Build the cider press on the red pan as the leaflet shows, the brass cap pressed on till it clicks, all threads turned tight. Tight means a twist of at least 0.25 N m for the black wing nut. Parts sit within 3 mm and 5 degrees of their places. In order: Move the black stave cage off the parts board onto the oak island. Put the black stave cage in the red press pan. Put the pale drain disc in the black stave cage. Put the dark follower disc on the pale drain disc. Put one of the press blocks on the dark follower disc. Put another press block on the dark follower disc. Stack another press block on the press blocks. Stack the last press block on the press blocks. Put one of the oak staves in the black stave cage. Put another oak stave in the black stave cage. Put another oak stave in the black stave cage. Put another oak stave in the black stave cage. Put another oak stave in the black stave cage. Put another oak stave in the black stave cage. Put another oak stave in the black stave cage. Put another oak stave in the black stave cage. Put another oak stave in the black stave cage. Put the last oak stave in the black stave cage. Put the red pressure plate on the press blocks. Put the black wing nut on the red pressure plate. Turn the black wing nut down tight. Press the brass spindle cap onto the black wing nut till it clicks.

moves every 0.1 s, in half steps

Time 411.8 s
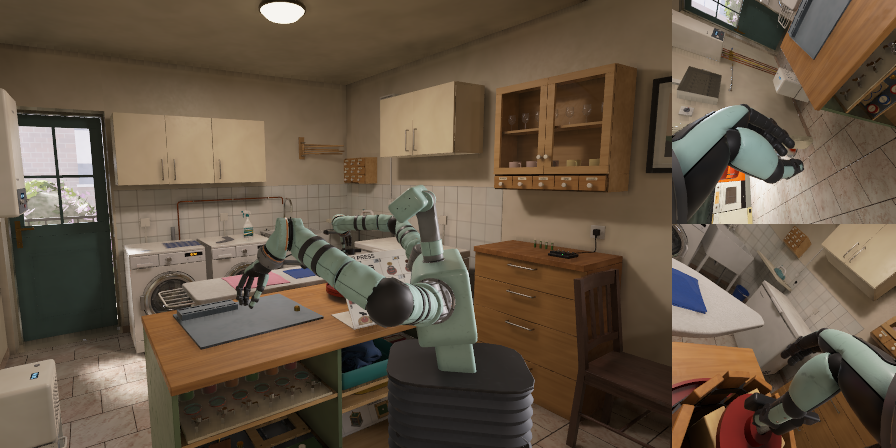C507 R512593758507596528532471590068t510498604i517579606m503579605e568555686 L445575487474594476572501430015t513474605i517446605m504447605e524560436

R520498565t504500500
R543498558t503502500
R562500536t502503500
R571500511t501504500
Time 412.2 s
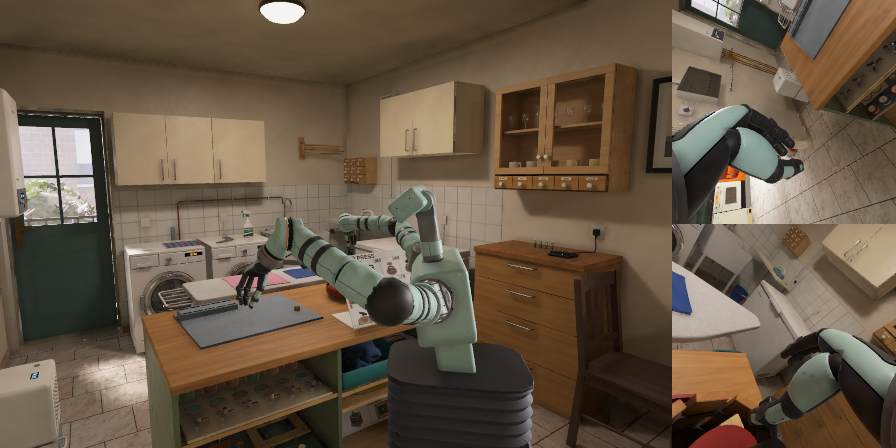C507 R521593768507596528532471590068t515498604i517579606m503579605e568557687 L445575487475594476572501430015t513474605i517446605m504447605e524559436

R568498484t500504500
R559498461t499503500
R540498440t497502500
R515500429
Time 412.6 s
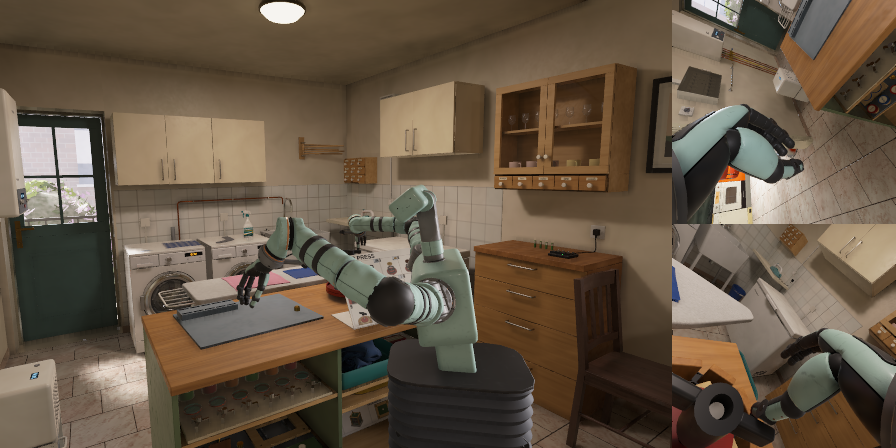C507 R531593759506595529532470590063t515502604i517579606m503579605e586558688 L445575487474594475572501430015t513474605i517446605m504447605e524560436

R486500434t496499500
R461500443
R442500463t498497500
R433500486
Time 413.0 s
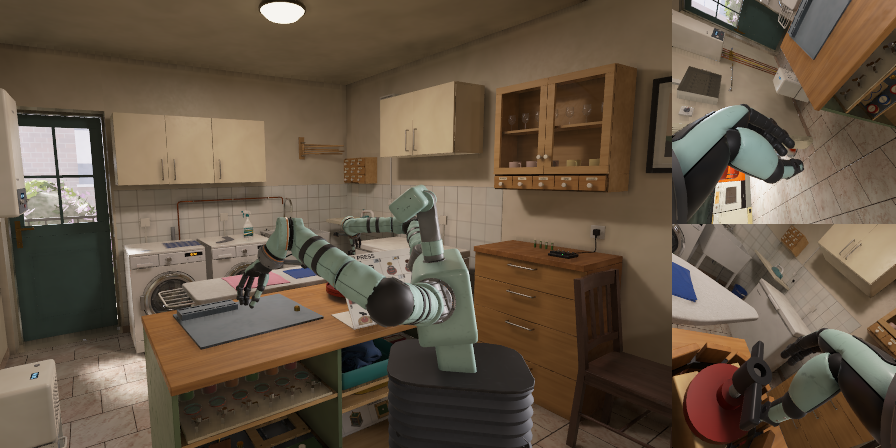C507 R522594749506596529532471590064t511502604i517579606m503579605e584558688 L445575487474594475572501430015t513474605i517446605m504447605e524560436

R436498512t501497500
R447498536e420490492
R467498554
R488496563t503499501
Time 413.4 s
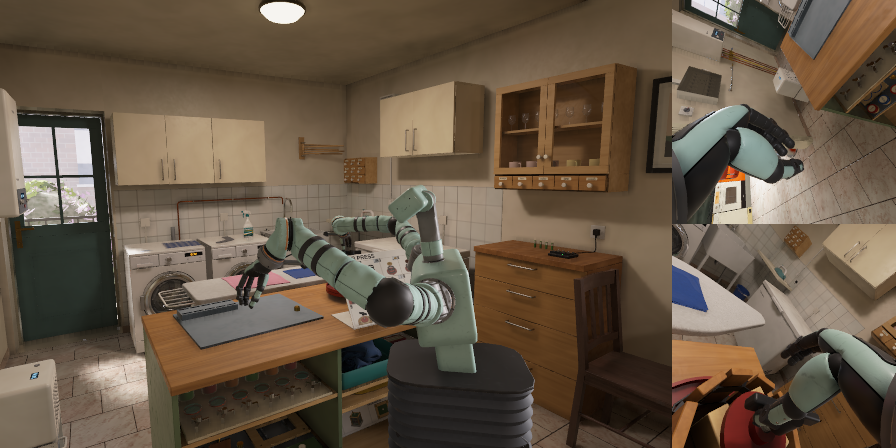C507 R512595758507596528532471590068t510498604i517579606m503579605e568556686 L445575487474594476572501430015t513474605i517446605m504447605e524560436

R501498544
Rt503502501
hold
Rt502503500
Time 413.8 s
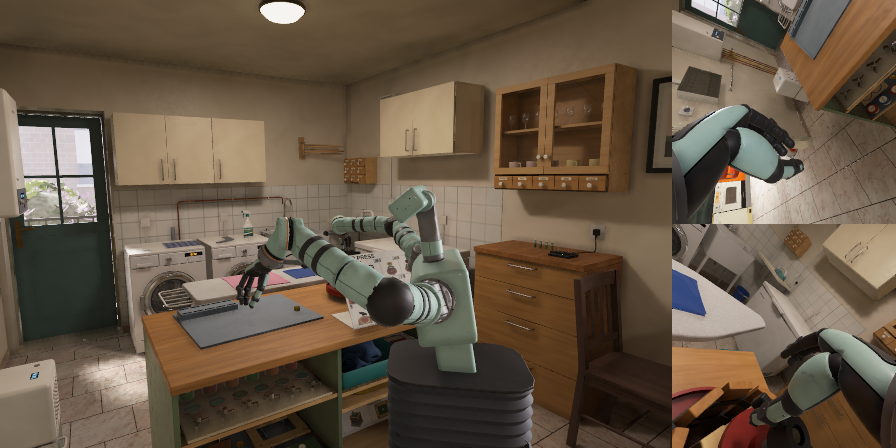C507 R512595762506596528532471590068t513497605i517579606m503579605e564557686 L445575487474594476572501430015t513474605i517446605m504447605e524560436

Rt501504500
Rt501504500
hold
R504498502t500503500
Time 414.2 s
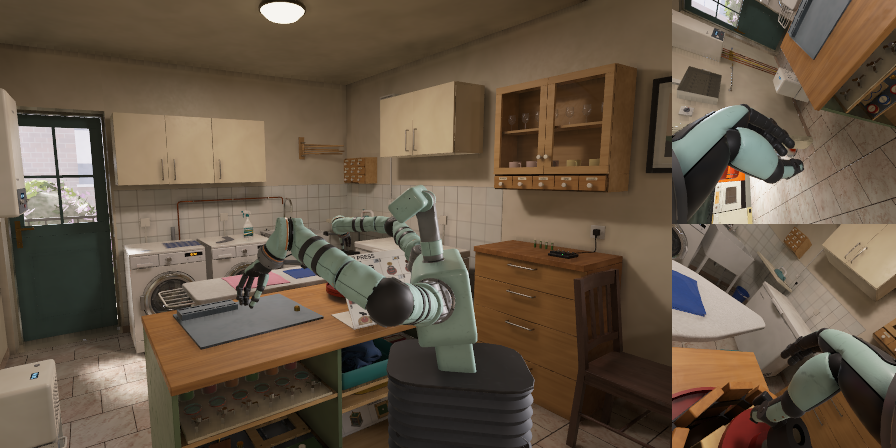C507 R512595762506596529532471590066t514500605i517579606m503579605e564557686 L445575487475594476572501430015t513474605i517446605m504447605e524560436

hold
hold
hold
R520496521e498494500 Le500490500
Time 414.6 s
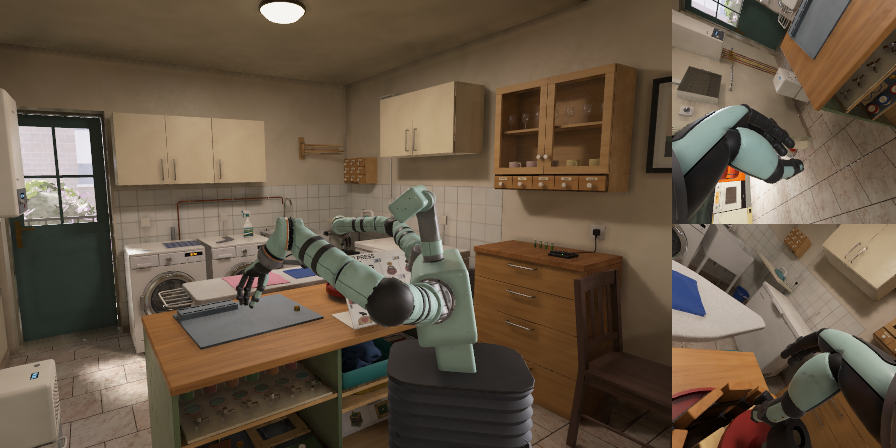C507 R512595763506596529532471590066t514500604i517579606m503579605e564558686 L445575487475594476572501430015t513474605i517446605m504447605e524560436

R541496539500500502500t499502500
R559498531
R569500511
R566498486
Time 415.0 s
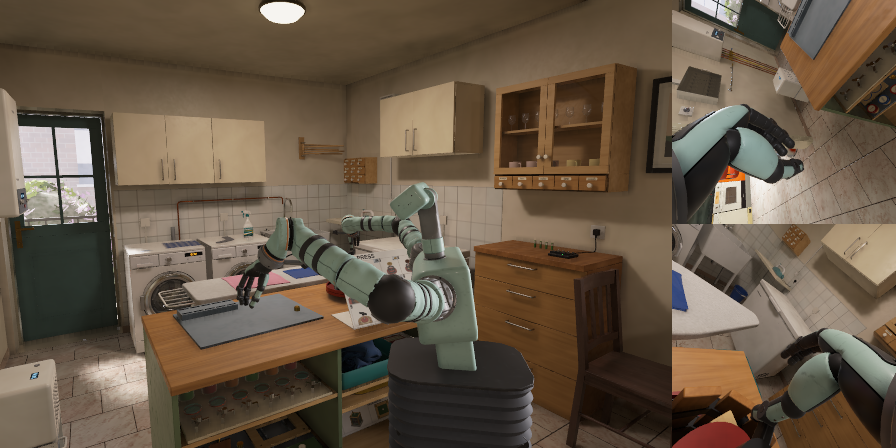C507 R525595768506596529533471590065t514501604i517579606m503579605e572557687 L445575487474594475572501430015t513474605i517446605m504447605e525558436

R557498463
R539498444
R516498434t498499500
R490498432t497498500
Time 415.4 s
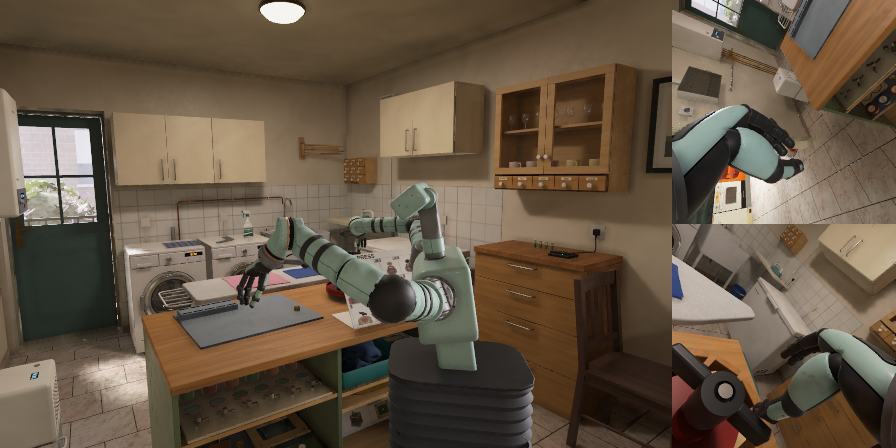C507 R531595756505595529532471590063t513503605i517579606m503579605e588557688 L445575487474594475572501430015t513474605i517446605m504447605e524558436

R467498439t498497500
R449500457
R438500478t500497500
R437500504t500497499
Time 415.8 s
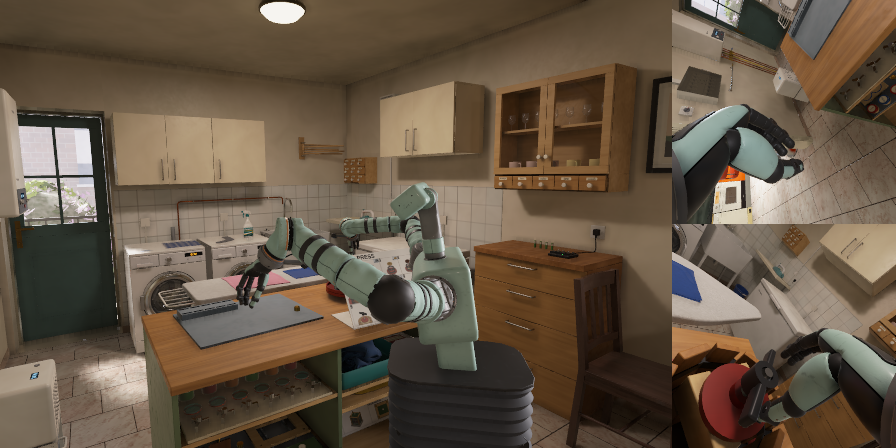C507 R519596749506596529532471590065t511501605i517579606m503579605e581556688 L445575487474594475572501430015t513474605i517446605m504447605e524558436

R442498525t501497499
R458498545t502498500e429498491
R478498560t503499500
R504496563t504500500
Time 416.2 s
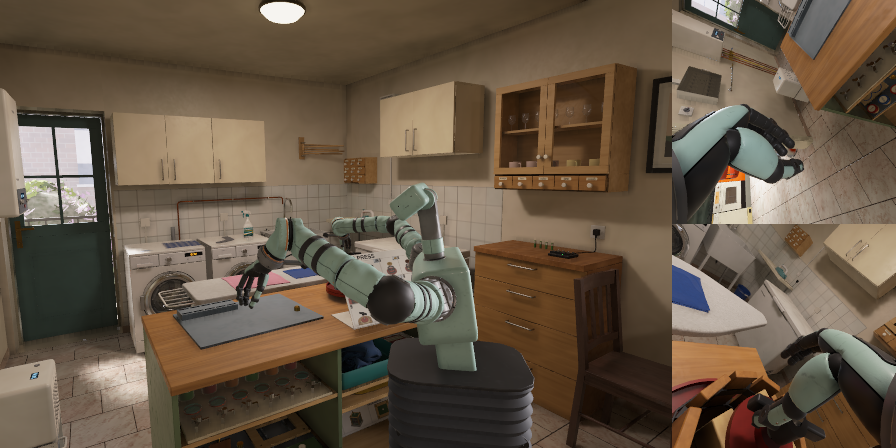C507 R511596760506596528533472590069t511497604i517579606m503579605e566556686 L445575487474594476572501430015t513474605i517446605m504447605e524558436

R529498560t504502500
R551498547t503503501
R565498528t501503501
R568498502
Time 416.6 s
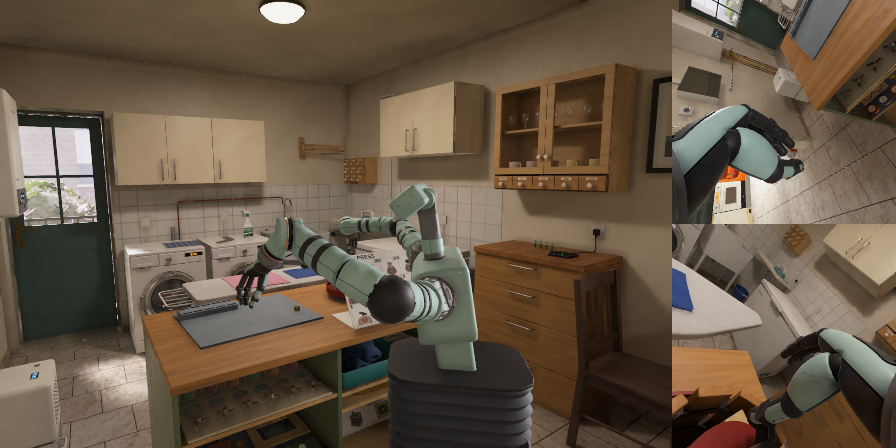C507 R522597768506596528532471590068t515498604i517579606m503579605e569558687 L445575487474594476572501430015t513474605i517446605m504447605e524558436

R565498478t499504501
R552498456t498503500
R533500442t497502500
R508500435
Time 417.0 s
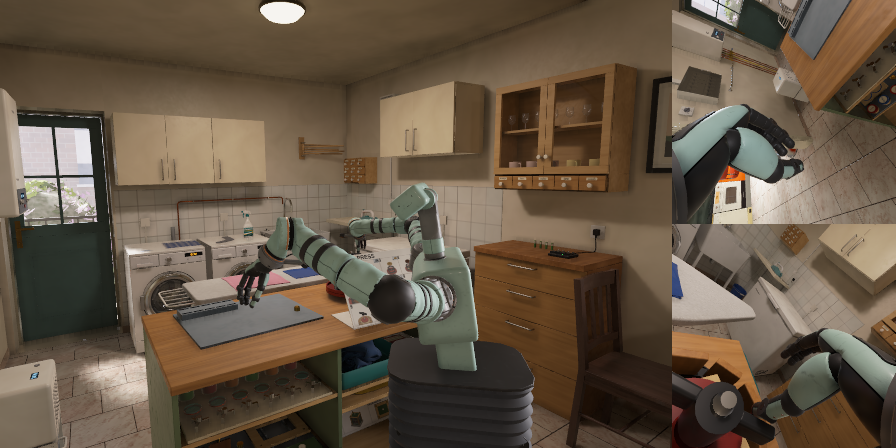C507 R531597759505596529533471590063t514503605i517579606m503579605e586558688 L445575487474594475572501430015t513474605i517446605m504447605e524558436

R484500434t497499500
R461500445t497498499
R444498461t498497499
R435498486t499497499
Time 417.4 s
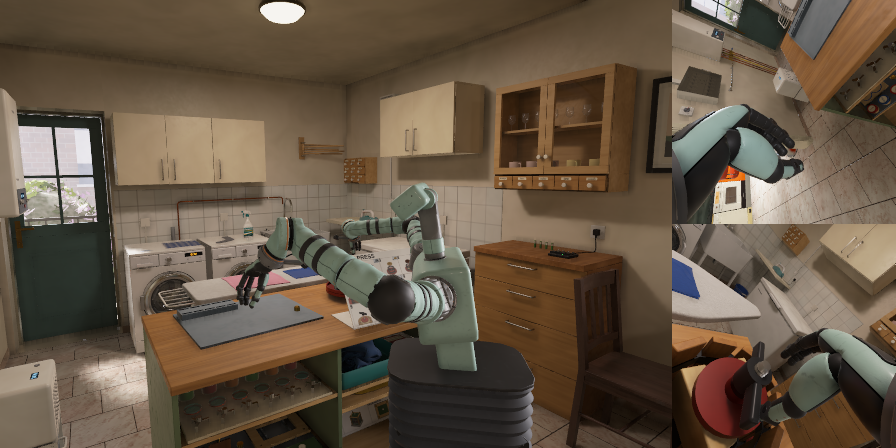C507 R522598749506596529532471590064t510502604i517579606m503579605e584557688 L445575487474594475572501430015t513474605i517446605m504447605e524558436

R436500510t501497500
R447500534t502497500e424494493
R463498552
R488496563t503499500
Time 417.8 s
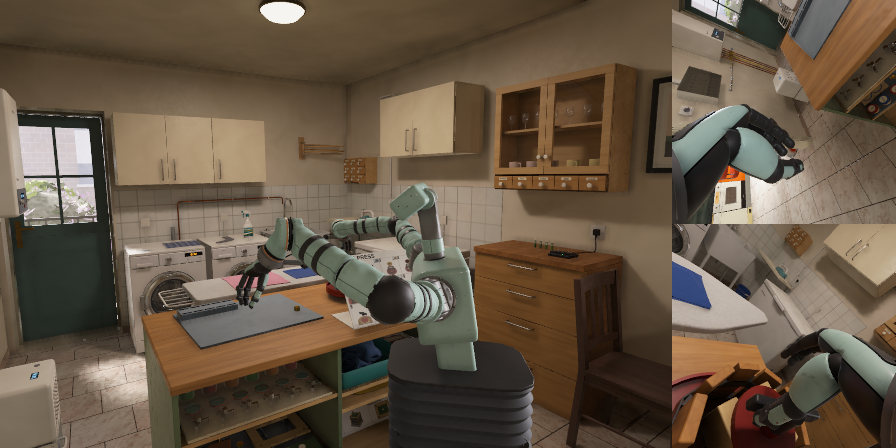C507 R511599757506596528533472590068t510498604i517579606m503579605e568556687 L445575487474594476572501430015t513474605i517446605m504447605e524558436

R512498564t503500500
R535498557t503501500
R553498543t503503501
R556498523
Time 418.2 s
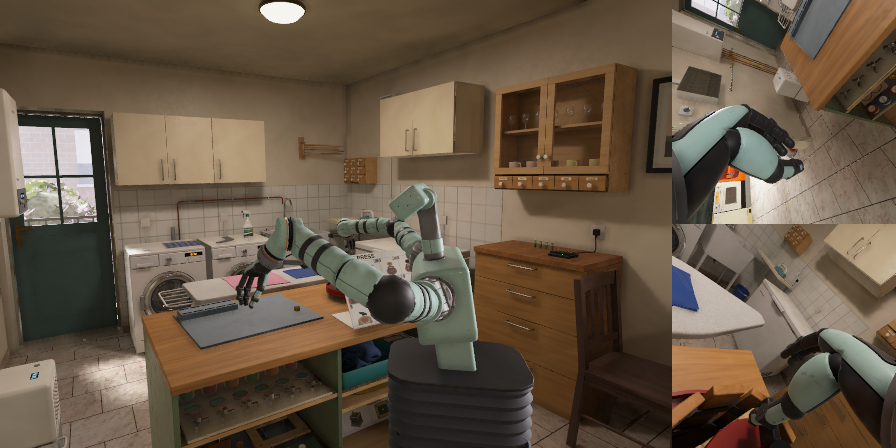C507 R519599768506596528532472590068t515497604i517579606m503579605e567559687 L445575487474594476572501430015t513474605i517446605m504447605e524558436

R547498508t500504501
R526498499
Rt498503500
R502496498
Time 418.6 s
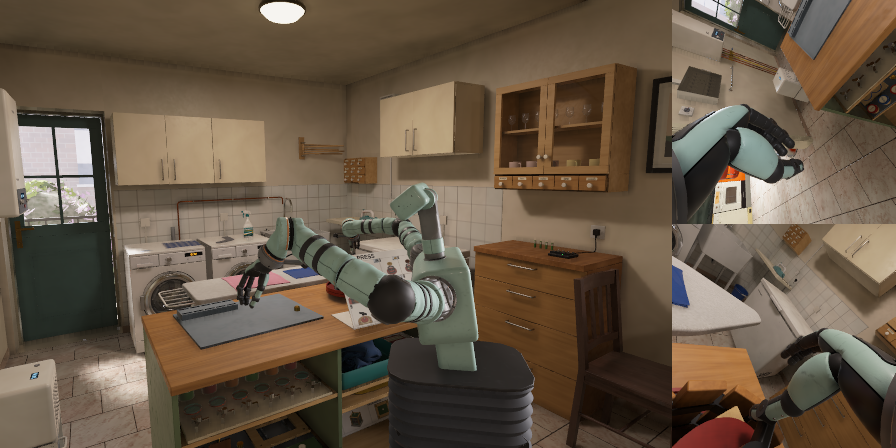C507 R523599769506596528533471590065t515501605i517579606m503579605e572559688 L445575487474594476572501430015t513474605i517446605m504447605e524558436

Rt497502500
Rt497501500
hold
Rt497500500
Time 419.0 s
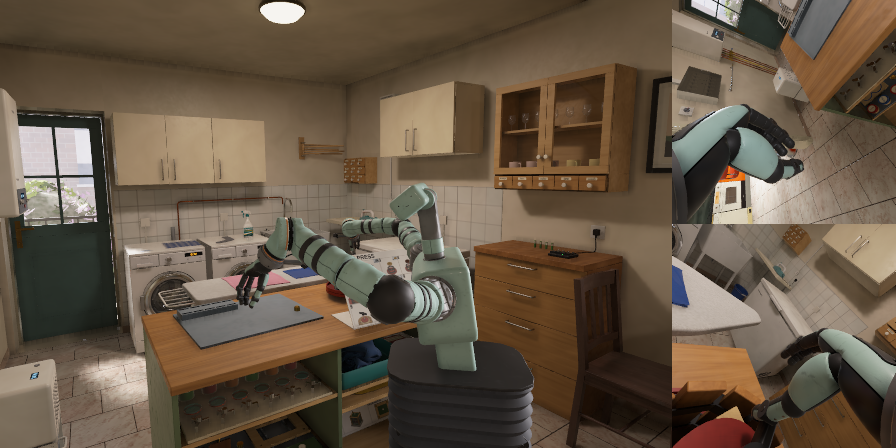C507 R523599769506596528533471590065t513501605i517579606m503579605e572559688 L445575487474594476572501430015t513474605i517446605m504447605e524558436

R504494497
Rt498500500
hold
Rt498499500
hold
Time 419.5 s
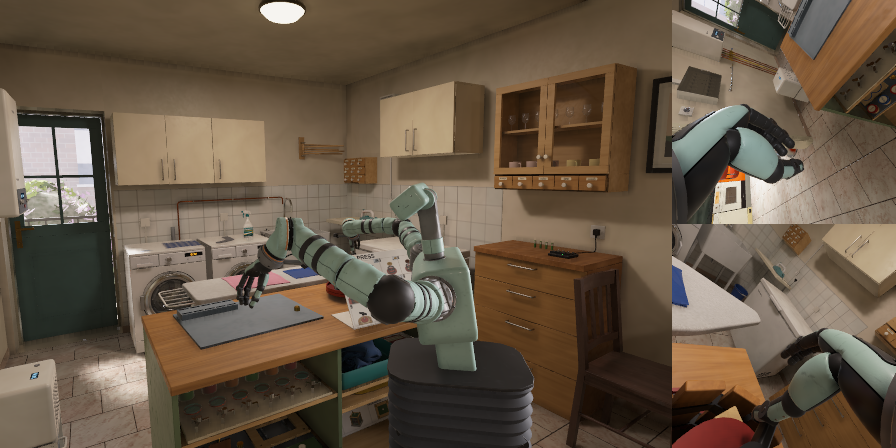C507 R524599769506596528533471590065t512501605i517579606m503579605e573558688 L445575487474594475572501430015t513474605i517446605m504447605e524558436

R504496497500498500500
R506498497
R511498495t499499499
R513496494
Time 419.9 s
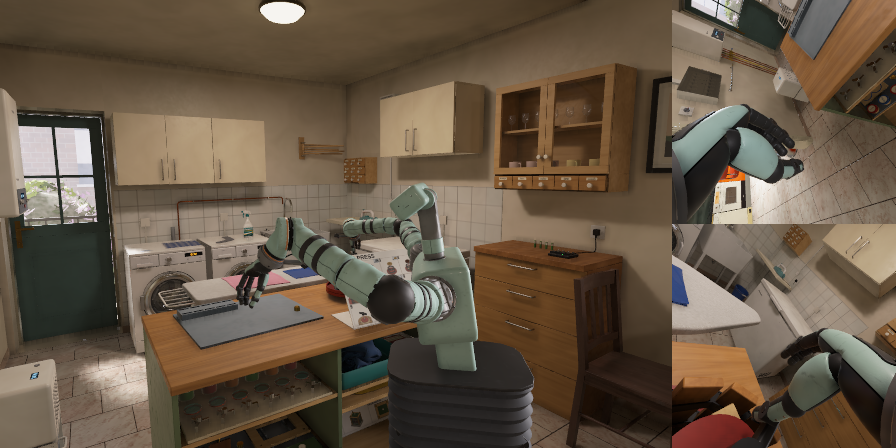C507 R525599768506596529532471590065t512500605i517579606m503579605e574558688 L445575487474594475572501430015t513474605i517446605m504447605e524558436

R513496494
R513496494
R513496494
R511496491t499500500
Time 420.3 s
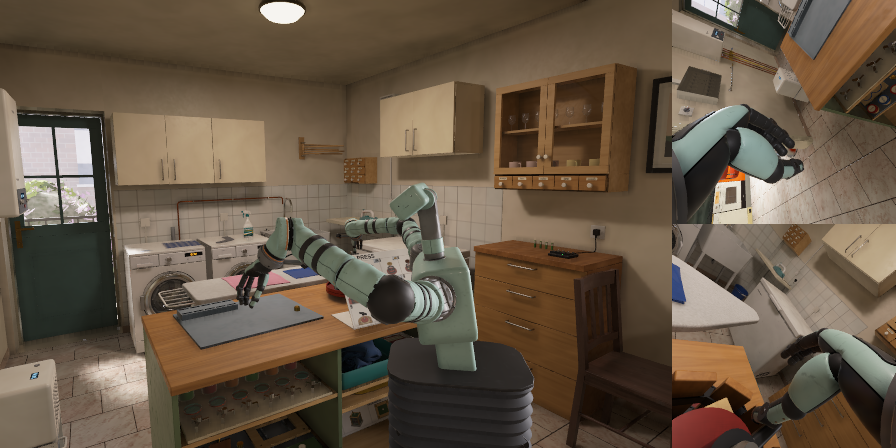C507 R527599767506596529532471590066t512500604i517579606m503579605e577558688 L445575487475594475572501430015t513474605i517446605m504447605e524558436

R511496491
R511496491
R509496491
R509496491
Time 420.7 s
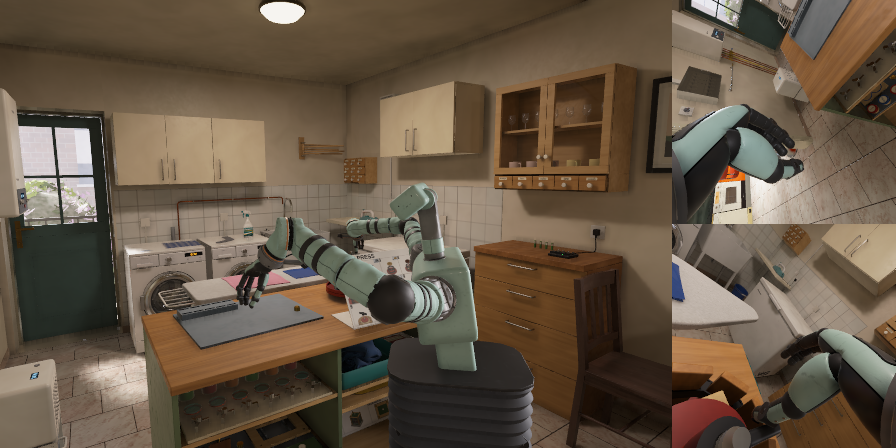C507 R529599766505596529532471590066t513500604i517579606m503579605e580558688 L445575487474594475572501430015t513474605i517446605m504447605e524558436

R509496489
R509496489
R509496489
R507498489
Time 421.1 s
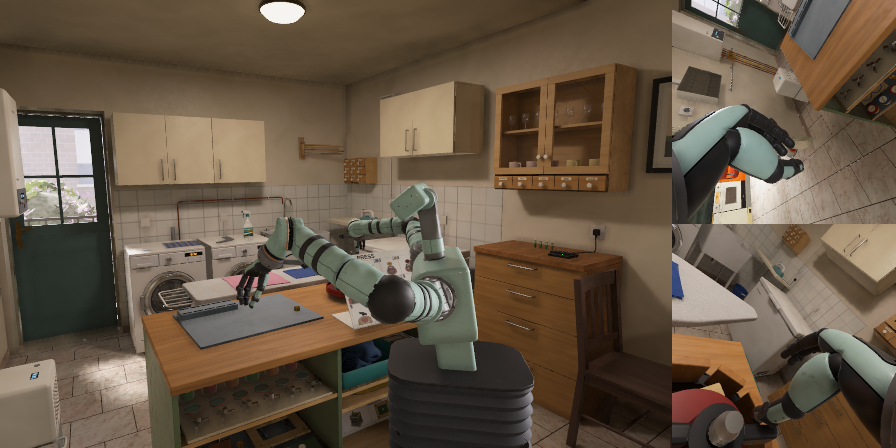C507 R530599764506596529532471590065t513500604i517579606m503579605e583558688 L445575487474594475572501430015t513474605i517446605m504447605e524558436

R507498489
R507496489t499499500
R506496487
R506496487t498497500
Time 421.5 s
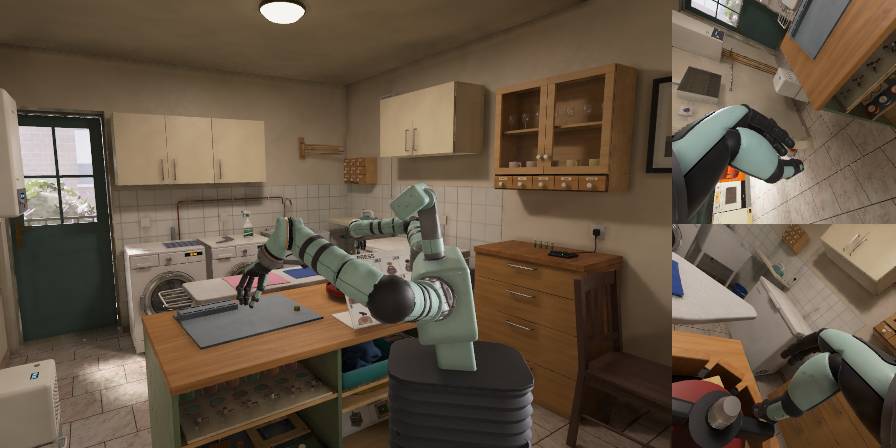C507 R531599762506596529532471590063t514503605i517579606m503579605e585558688 L445575487475594475572501430015t513474605i517446605m504447605e524558436

R506496487
R506496485t496494500
R504496484t495493499
R504496482t493491498
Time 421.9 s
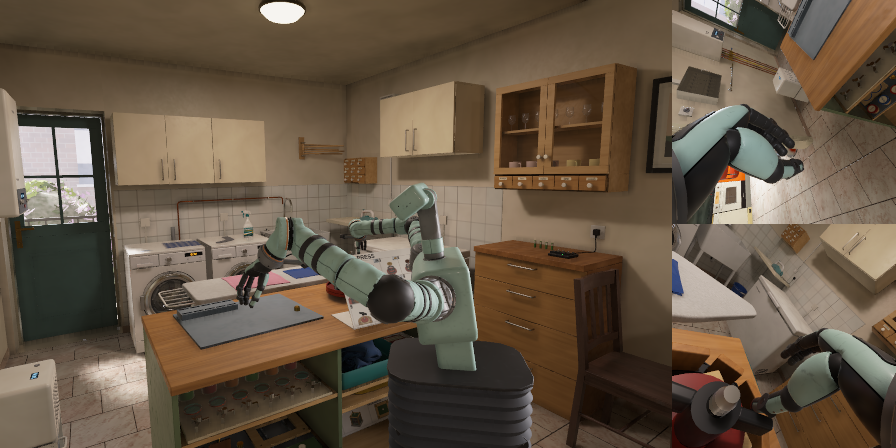C507 R532599760506596528533471590059t517506606i517579606m503579605e587558688 L445575487475594475572501430015t513474605i517446605m504447605e524558436

R502496482t492489498
R502494500t491486497
Rt489484497
Rt490486496
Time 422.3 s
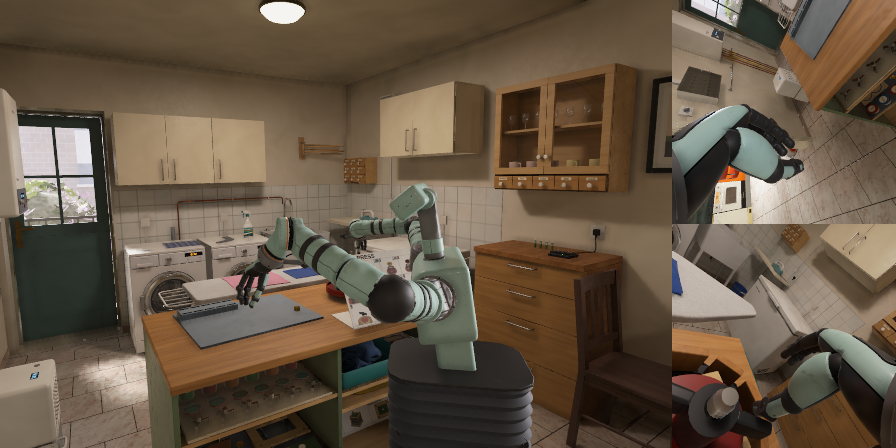C507 R532599761506596528533471590062t515503605i517579606m503579605e587558688 L445575487474594475572501430015t513474605i517446605m504447605e524558436

R503496492t490487496
Rt490486496
hold
R500492496t495498499i500497500m500494500
R498480504500496498500t497507499i500491499m500489500
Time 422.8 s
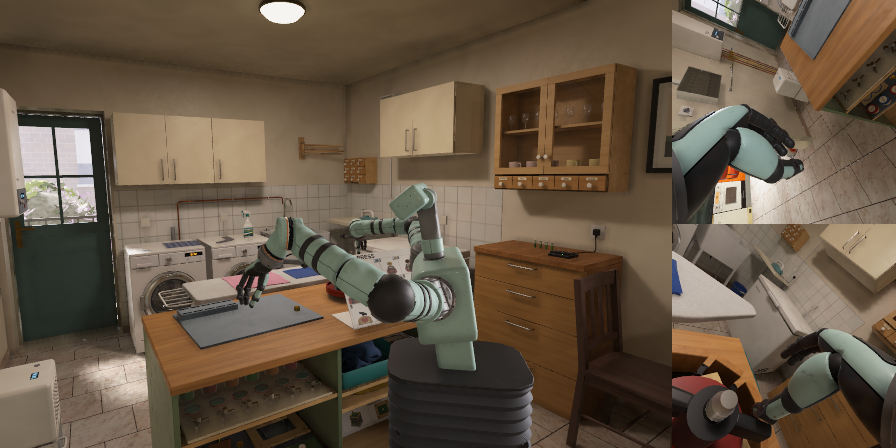C507 R532599761506596528533472590063t513502605i517578606m503577605e586558688 L445575487474593475572501430015t513474605i517446605m504447605e525558436

R495458505t499509500i500490500m500488500
R494436499500500500500t501510500i500490500m500495500
R485448476496508503500t501503500i500495500m500496500
R471484444491518505500t501503500i500496500
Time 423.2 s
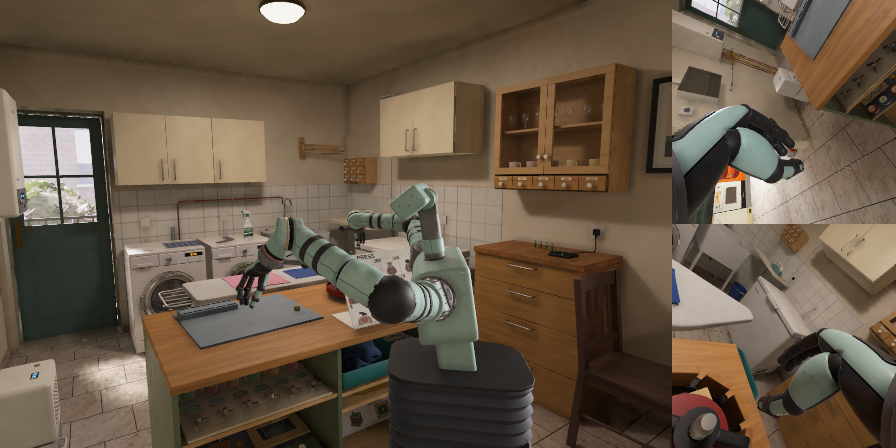C507 R529589760505596526534474590043t512511605i517567606m503567605e584557688 L445575487474594476572501430015t513474605i517446605m504447605e524558436

R461510423487524504500t501500500m500499500
R458520414485526506500t501509499i500493499m500497499
R458522414483528508500t500501500i500499500m500499500
R458520414483528508500t500509499i500495499m500496499
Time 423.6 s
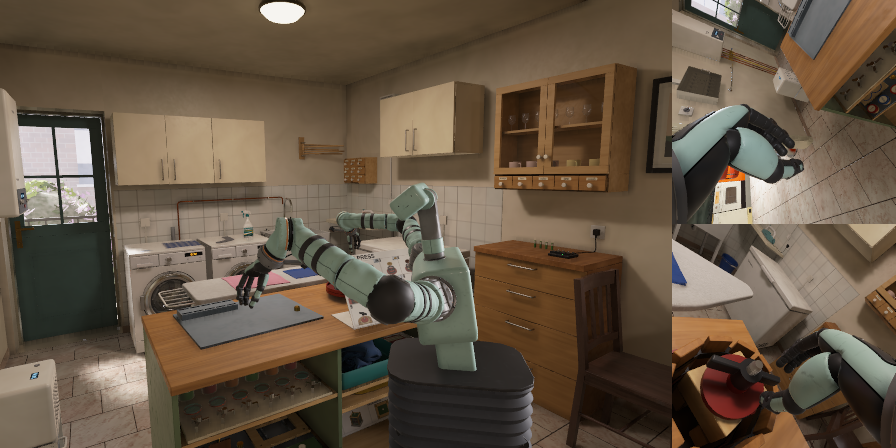C507 R520593742504599515552485584034t513516604i517562605m503564605e576555687 L445575487475594475572501430015t513474605i517446605m504447605e524558436

R460520416483528506500t499498500i500503500m500500501e449484490
R462522419483528506500m500501500
R465518427485524506500e454478484
R473516442487518504500m500501500e458468479
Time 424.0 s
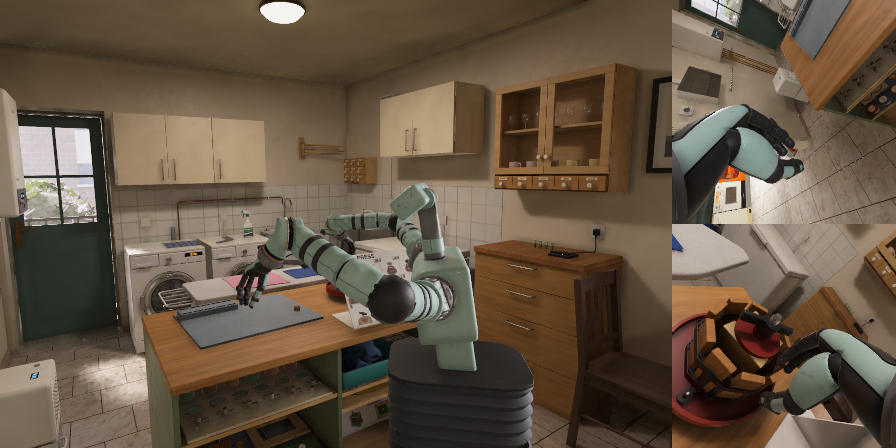C507 R511598724501600504568497573036t513515604i517564605m503564605e567552685 L445575487475594475572501430015t513474605i517446605m504447605e524558436

R484508464492512503500e468468480
R496498485
R502496496
hold
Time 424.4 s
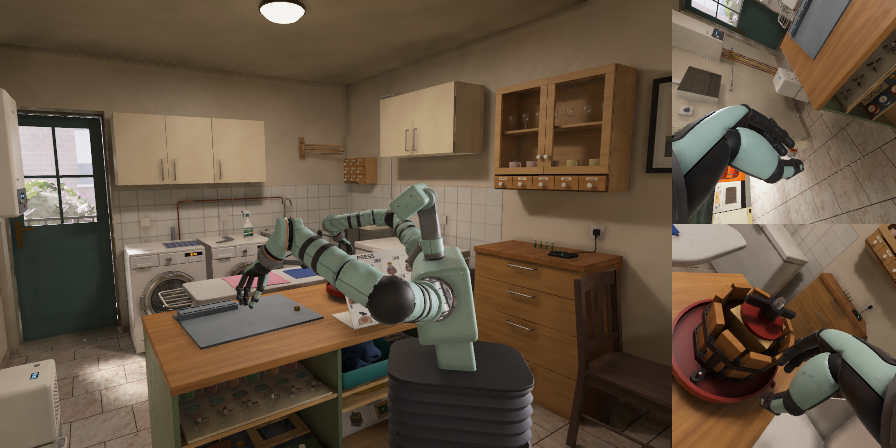C507 R509599719500600500572500570037t512514604i517565605m503565605e564547682 L445575487474594476572501430015t513474605i517446605m504447605e524558436

hold
hold
hold
R500498498
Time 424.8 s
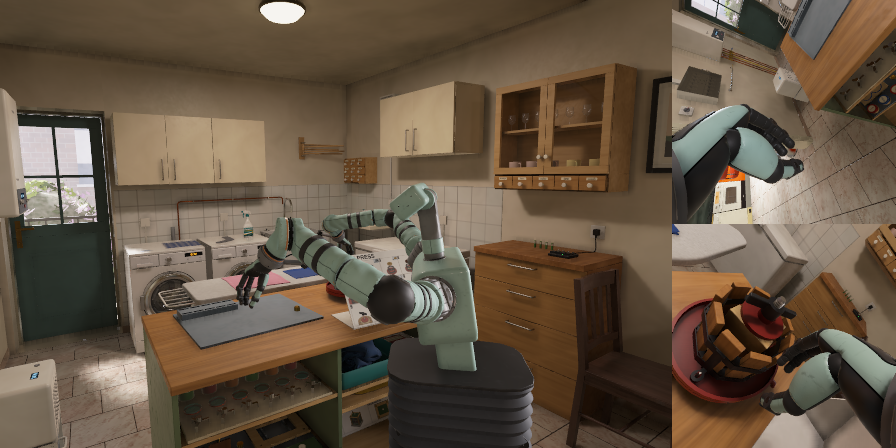C507 R509599720500600500572500570037t512514604i517565605m503565605e564547682 L445575487475594476572501430015t513474605i517446605m504447605e524558436

hold
hold
B501500501
B504503510
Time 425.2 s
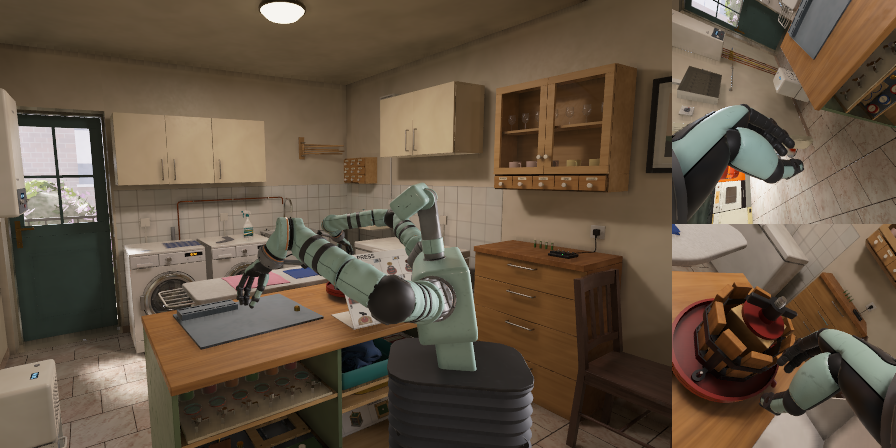C507 R508599719500600500571500570037t512514604i517565605m503565605e563547682 L445575486474593475572501431015t513474605i517446605m504447605e524558436

B510509527
B517515543
B521519554
B522520557
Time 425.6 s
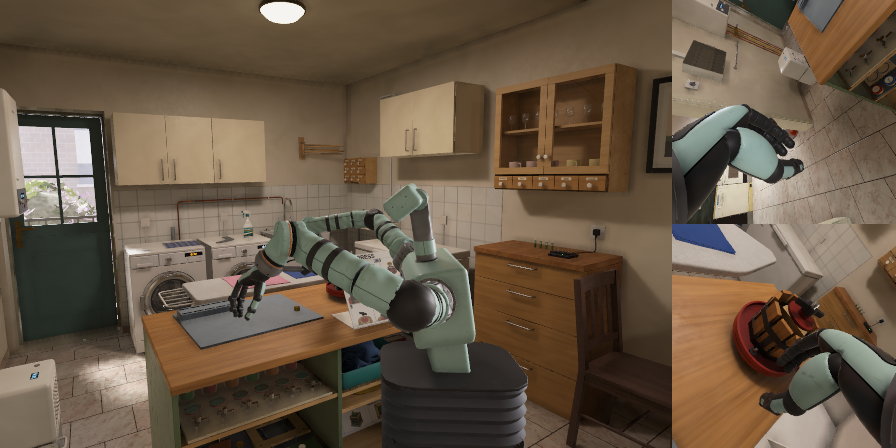C507 R476600701500600500561500579037t512514604i517565605m503565605e540547674 L446575462478594472581501442015t513474605i517446605m504447605e531559425

B521519553
B517515543
B510509527
hold
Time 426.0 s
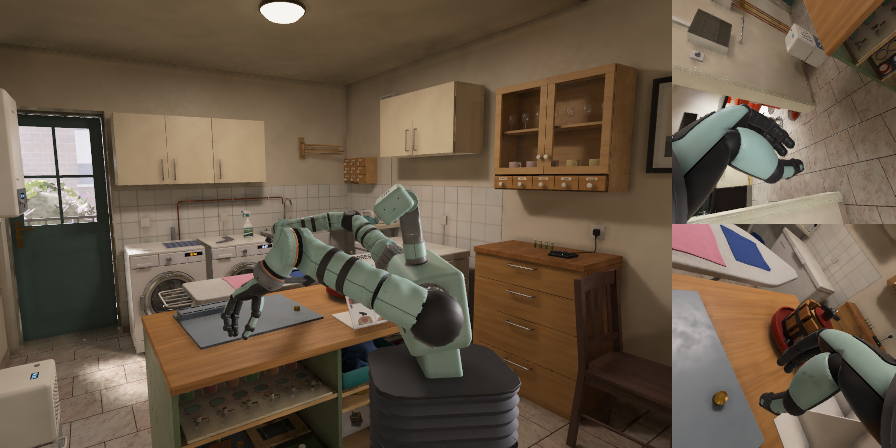C507 R454599683500600500552499586038t512514604i517565605m503565605e518547662 L450576441482594470587502451015t513474605i517446605m504447605e541558414

hold
hold
hold
hold
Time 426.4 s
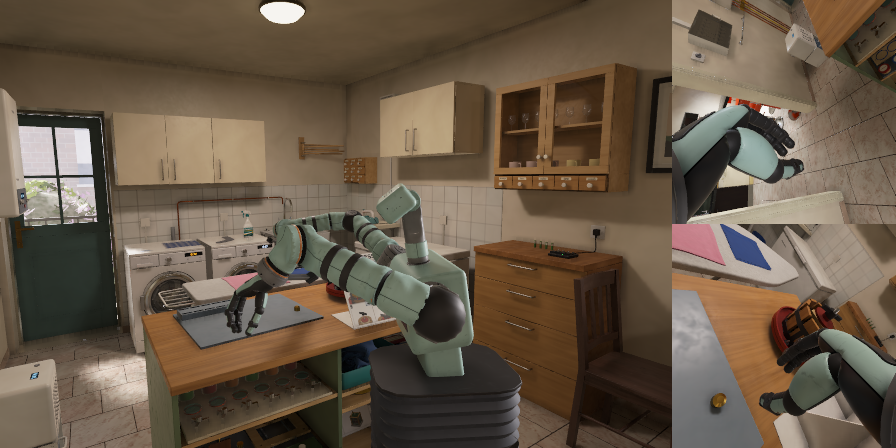C507 R455600685500600500552500585038t512514604i517565605m503565605e517547662 L451575443481593470587501451015t513474605i517446605m504447605e541558413

hold
hold
hold
hold
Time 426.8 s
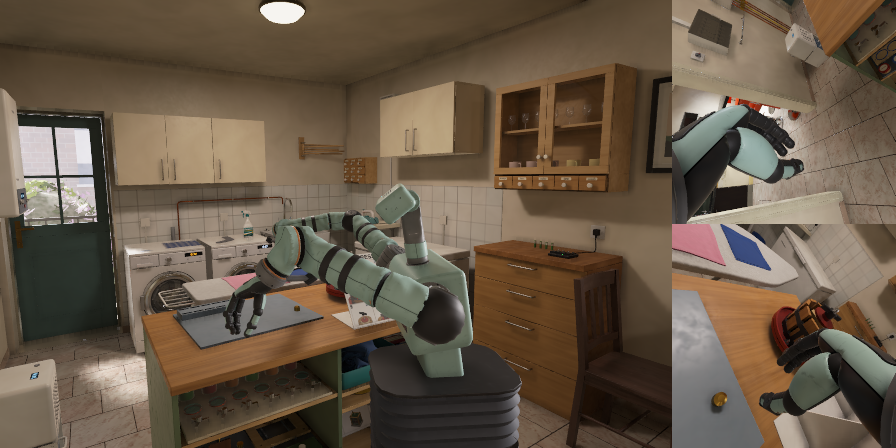C507 R455599684500600500552500585038t512514604i517565605m503565605e517547662 L451575443481594470587501451015t513474605i517446605m504447605e541558413

hold
R500528500
R502560500
R502580502500502500500
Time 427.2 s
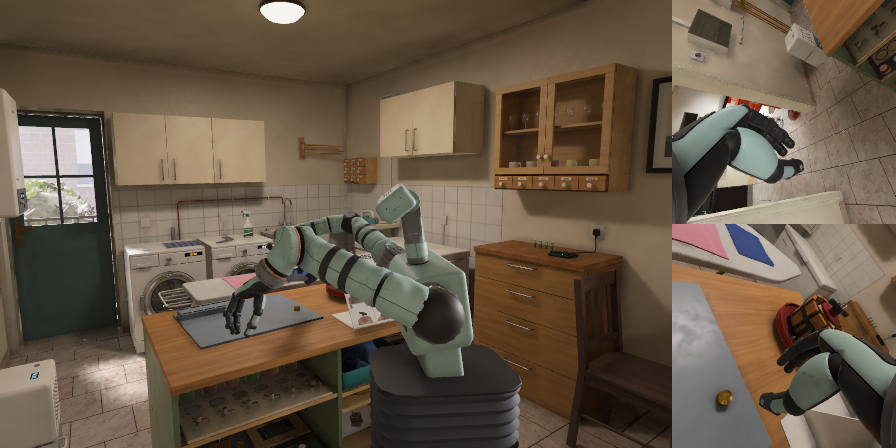C507 R454609685500600500552500585038t512514604i517565605m503565605e516550663 L451575443481594470587501451015t513474605i517446605m504447605e540558414

R501594504
R503600504
R503596504
R504578502
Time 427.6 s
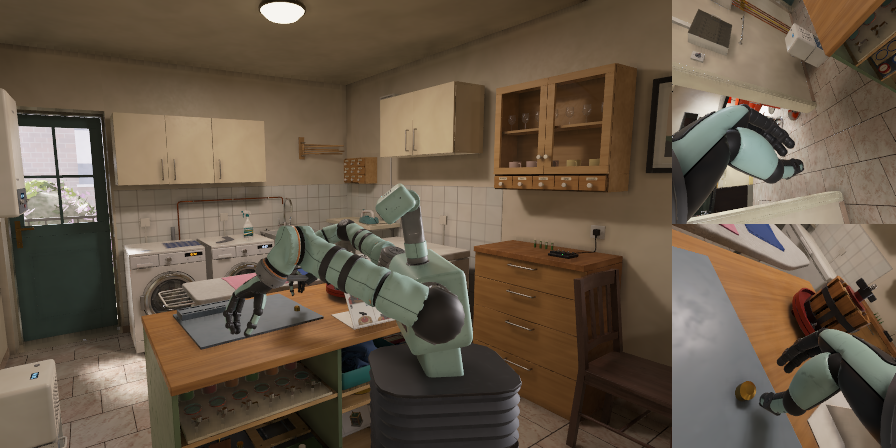C507 R454631685501600500553500585038t512514604i517565605m503565605e511557663 L451575443481594470587501451015t513474605i517446605m504447605e540558413

R504556500500502502500
R502528500
hold
hold
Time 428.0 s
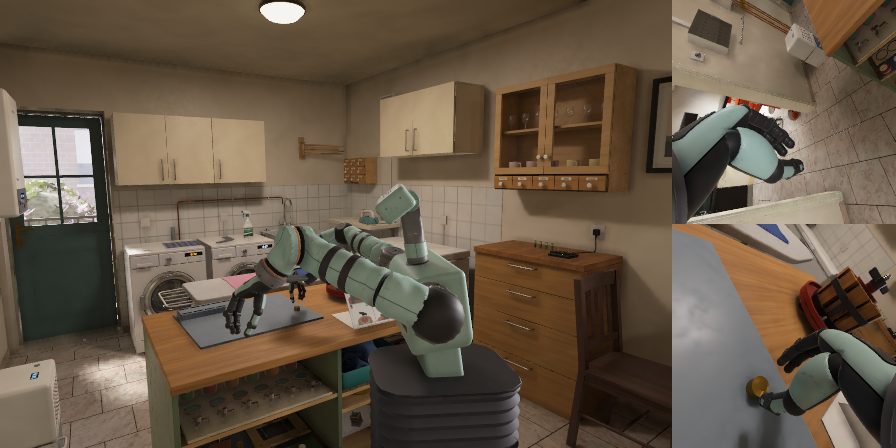C507 R454637686500600500554500584038t512514604i517565605m503565605e509560662 L451575443481594470587501451015t513474605i517446605m504447605e540558413

hold
hold
hold
R502520498
R502542498
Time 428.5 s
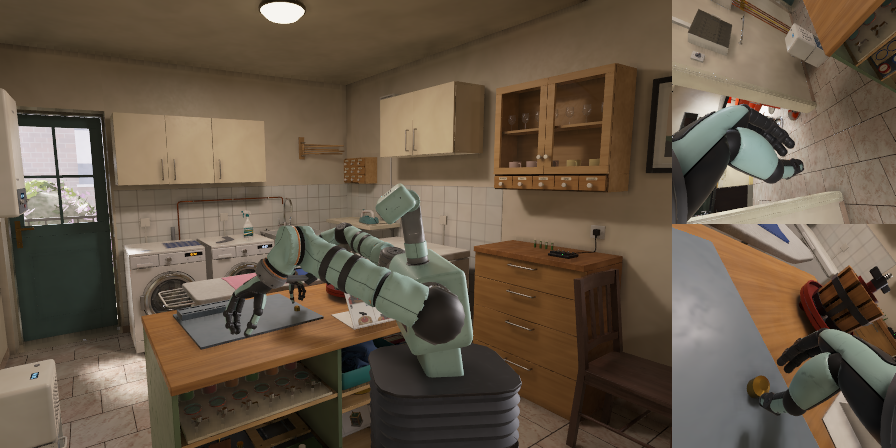C507 R454639686500600500554500584038t512514604i517565605m503565605e509561662 L451575443481594470587501451015t513474605i517446605m504447605e540558413

R502542500
R502532500
R502516498
hold
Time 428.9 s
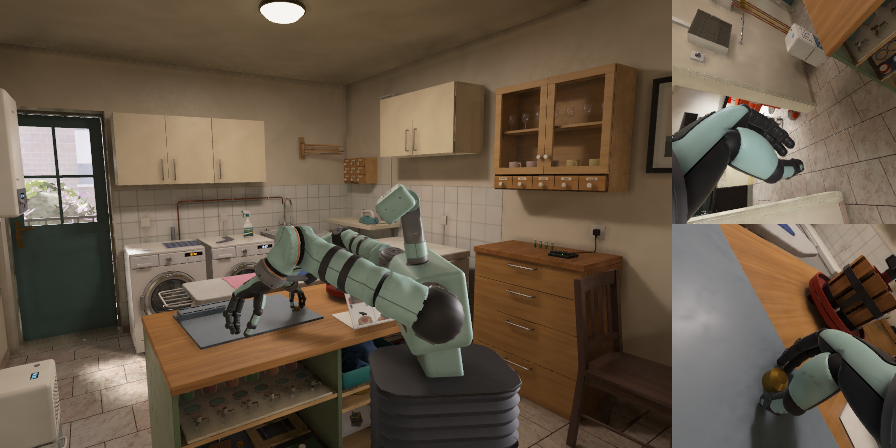C507 R454647686500600500554500584038t512514604i517565605m503565605e506564662 L451575443481594470587501451015t513474605i517446605m504447605e540558413

hold
R502496500
Rt500503500i500498500m500497500
R502498500t500508500i500492500m500492500
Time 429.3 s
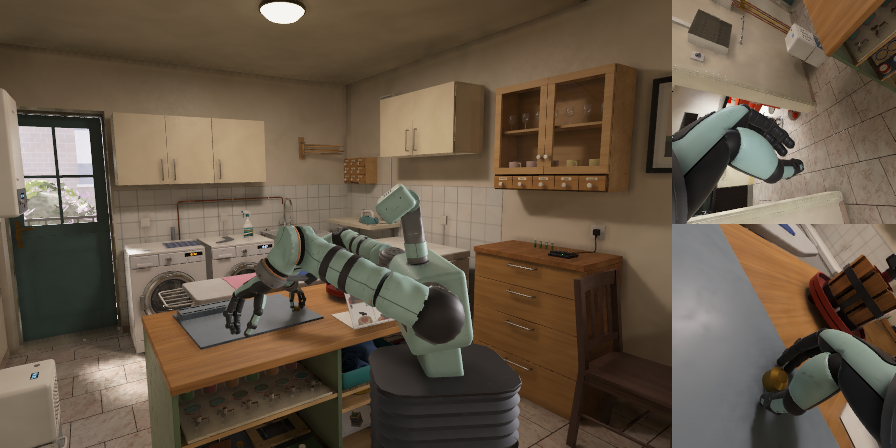C507 R454647686500600500554500584035t513515604i517564605m503563605e506564662 L451575443481594470587501451015t513474605i517446605m504447605e540558413

Rt500512500i500489500m500488500
Rt500511500i500489500m500488500
Rt500502500i500498500m500499500
Rt501509497i500495498m500499498
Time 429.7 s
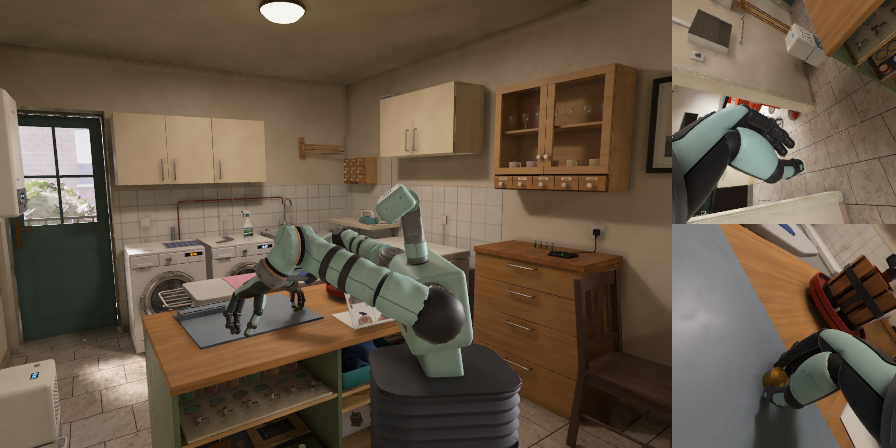C507 R454647686500600500554500584021t512522605i518556606m503555606e506564662 L451575443481594470587501451015t513474605i517446605m504447605e540558413

Rt502520493i500489496m500496497
Rt503524490i499485494m500493496
R502492500t502522491
R504470500t502523491i499482494m501491497
